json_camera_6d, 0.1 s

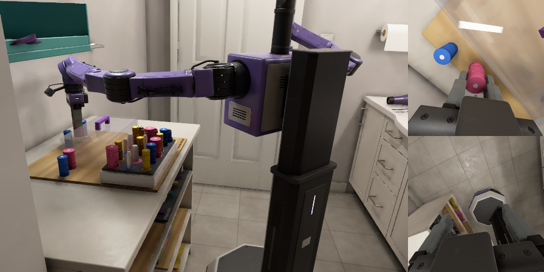R 375 -319 1500, -4 94 34, 93 15 -32, 94. L -498 -52 1191, -4 94 34, 52 31 -79, 35. Camera 1266, 4 -94 -34
{"right": {"position": [0.375, -0.319, 1.500], "rotation": [0.353, -0.310, 0.883, 0.935, 0.153, -0.320], "gripper": 0.094}, "left": {"position": [-0.498, -0.052, 1.191], "rotation": [0.852, -0.148, 0.501, 0.521, 0.311, -0.795], "gripper": 0.035}}

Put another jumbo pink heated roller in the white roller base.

{"right": {"position": [0.376, -0.319, 1.500], "rotation": [0.354, -0.309, 0.883, 0.934, 0.154, -0.321], "gripper": 0.094}, "left": {"position": [-0.480, -0.118, 1.192], "rotation": [0.725, -0.210, 0.656, 0.688, 0.273, -0.673], "gripper": 0.027}}
